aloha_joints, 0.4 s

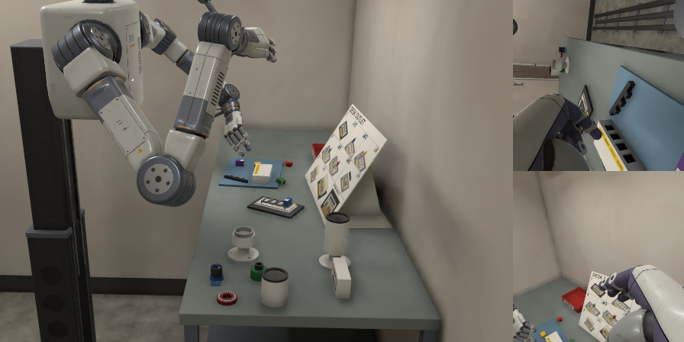R joints 38 29 -6 132 -96 82 -135, 406 -67 493, -20 75 -63, 84 46 28, 96, tips 15 -12 123, 21 106 124, 4 106 125, -13 107 122, -28 104 102. L joints 10 83 -51 81 155 -55 -172, 399 460 87, 59 -21 -78, 34 94 1, 29, tips 15 -17 125, 15 -77 126, 6 -44 74, -10 -40 66, -22 -39 60. Torso joints 918. Base. Camera 447 -1429 700, 0 94 -34, 100 1 2
[0.175, 1.441, -0.894, 1.421, 2.698, -0.953, -3.001, 0.30, 0.015, -0.017, 0.125, 0.015, -0.077, 0.126, 0.006, -0.044, 0.074, -0.010, -0.040, 0.066, -0.022, -0.039, 0.060, 0.656, 0.510, -0.103, 2.313, -1.677, 1.430, -2.350, 1.00, 0.015, -0.012, 0.123, 0.021, 0.106, 0.124, 0.004, 0.106, 0.125, -0.013, 0.107, 0.122, -0.028, 0.104, 0.102, 0.918, 0.000, 0.000, 0.000]

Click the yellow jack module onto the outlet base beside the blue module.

[-0.367, 1.378, -0.293, 1.383, 2.704, -0.947, -3.021, 0.30, 0.015, -0.017, 0.125, 0.015, -0.077, 0.126, 0.006, -0.044, 0.074, -0.010, -0.040, 0.065, -0.021, -0.039, 0.060, 0.663, 0.510, -0.104, 2.314, -1.676, 1.433, -2.343, 1.00, 0.015, -0.012, 0.123, 0.021, 0.106, 0.124, 0.004, 0.106, 0.125, -0.013, 0.107, 0.122, -0.028, 0.104, 0.102, 0.915, 0.000, 0.000, 0.000]
